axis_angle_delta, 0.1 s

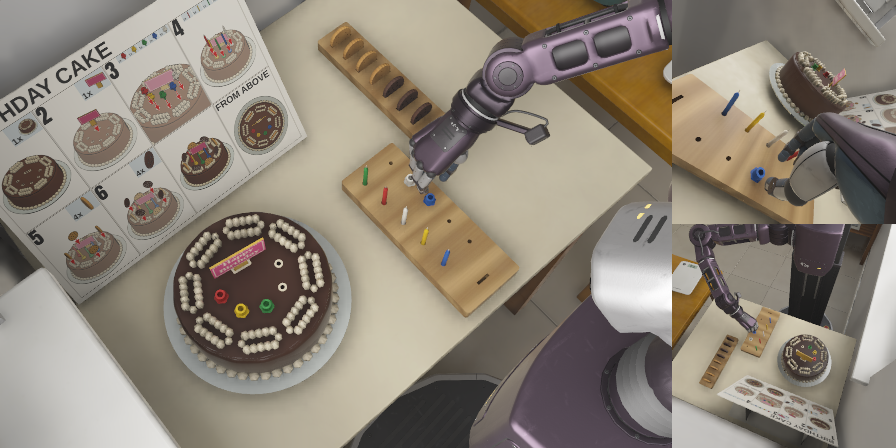R 367 -209 75, 1 4 -100, 19 98 4, 11, tips 13 23 104, 13 57 105, 5 37 62, -9 34 56, -18 32 50. Base. Camera 140 213 991, 28 -28 -92, -72 -70 -1

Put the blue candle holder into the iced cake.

position: 0.0 0.0 -0.2; rotation: -0.45 -0.49 -0.75 0.7; thumb: 0.0 -0.1 0.0; index: 0.0 0.0 0.0; middle: 0.0 0.0 0.0; ring: 0.0 0.0 -0.1; little: 0.0 0.0 0.0
base: 0.0 0.0 0.0
